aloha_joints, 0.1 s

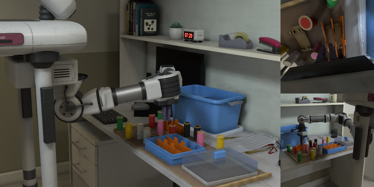R joints 26 100 -92 89 -80 88 -27, 770 182 78, 1 0 -100, 100 0 1, 13. Torso joints 524. Base. Camera -170 -1272 579, 47 86 -22, 88 -48 1
[0.449, 1.754, -1.611, 1.558, -1.398, 1.532, -0.473, 0.12, 0.524, 0.000, 0.000, 0.000]

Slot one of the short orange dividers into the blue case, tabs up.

[0.450, 1.737, -1.628, 1.564, -1.416, 1.514, -0.468, 0.12, 0.524, 0.000, 0.000, 0.000]
